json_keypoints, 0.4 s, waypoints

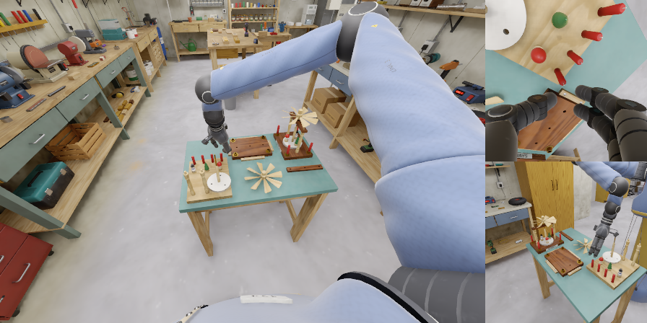R 808 -34 133, 37 -6 -93, 80 53 28, 25, tips 0 -25 177, 15 22 178, -15 22 178. Base. Camera 137 -19 698, 69 -13 -71, -19 -98 0
{"arm": {"points": [763.8, -27.4, 244.4, 790.2, -46.4, 126.7, 826.0, -22.5, 139.5], "thumb": [0.0, -25.0, 176.5], "index": [15.2, 22.4, 178.0], "middle": [-15.2, 22.4, 178.0]}, "base": [0.0, 0.0, 0.000]}

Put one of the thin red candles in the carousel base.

{"arm": {"points": [770.5, -26.2, 219.0, 796.3, -46.5, 101.4, 832.7, -22.6, 114.0], "thumb": [0.0, -24.9, 176.6], "index": [15.2, 23.2, 177.7], "middle": [-15.2, 23.2, 177.7]}}
